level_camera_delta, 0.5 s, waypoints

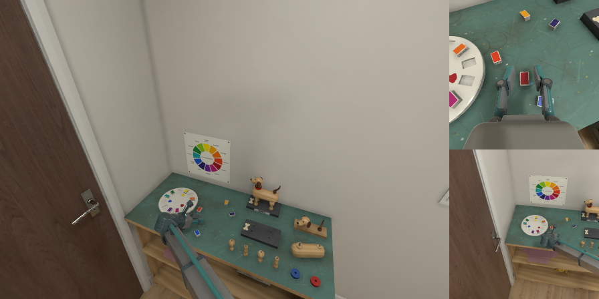R -138 847 714, 56 58 60, 73 0 -69, 36. Base. Camera 894, 0 51 86, 100 0 0

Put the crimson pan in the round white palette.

R500522500500501500500 B500500500
